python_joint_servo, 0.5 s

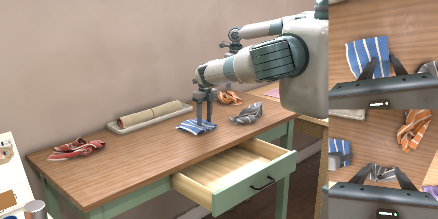R joints 91 42 -101 77 93 -80 34, 708 -349 1028, 0 0 -100, -1 -100 0, 88. L joints 70 -16 -84 29 68 -80 46, 706 -117 878, 1 4 -100, -1 -100 -4, 55. Torso joints 838. Base. Camera -589 1182 1622, 73 -59 -34, -64 -77 -4
right.servo_j([1.580, 0.740, -1.763, 1.335, 1.620, -1.388, 0.598])
right.gripper.move(0.088)
left.servo_j([1.218, -0.282, -1.465, 0.506, 1.190, -1.393, 0.801])
left.gripper.move(0.055)
torso.move(0.838)
base.move(0.000, 0.000, 0.000)

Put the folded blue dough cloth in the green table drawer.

right.servo_j([1.580, 0.740, -1.763, 1.335, 1.621, -1.388, 0.597])
left.servo_j([1.211, -0.279, -1.465, 0.510, 1.187, -1.384, 0.795])
left.gripper.move(0.048)
